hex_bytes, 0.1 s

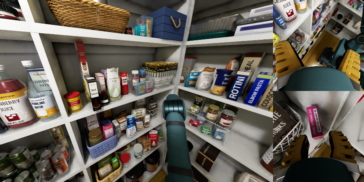R 312 493 780, 11 73 67, 99 -3 -13, 46. L -444 125 67, 40 64 65, 87 -5 -49, 87. Camera 659, 0 38 93, 100 0 0

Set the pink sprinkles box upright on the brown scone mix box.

77781474E800800800085800800800800800800009
